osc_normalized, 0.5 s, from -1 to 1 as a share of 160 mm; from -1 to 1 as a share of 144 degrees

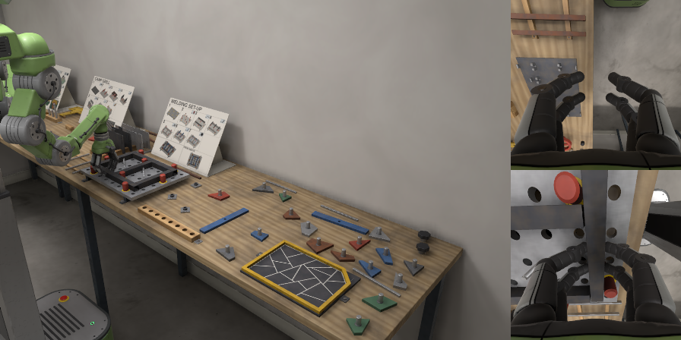R 362 -57 57, -1 0 -100, -100 2 1, 18, tips 19 -17 146, 18 18 146, -18 18 145, -18 -17 145. L 276 550 155, 0 0 -100, -100 3 0, 34, tips 19 25 146, 18 -25 147, -18 -25 147, -18 25 147. Base. Camera -581 -1716 873, 69 59 -41, 65 -76 0

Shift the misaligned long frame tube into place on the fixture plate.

[0.002, 0.026, 0.005, 0.000, 0.000, 0.000, 0.95, 0.000, 0.000, 0.000, 0.000, 0.000, 0.000, 0.000, 0.000, 0.000, 0.000, 0.000, 0.000, 0.000, 0.000, 0.000, 0.000, 0.000, 0.000, 0.46, 0.000, 0.000, 0.000, 0.000, 0.000, 0.000, 0.000, 0.000, 0.000, 0.000, 0.000, 0.000, 0.000, 0.000, 0.000]
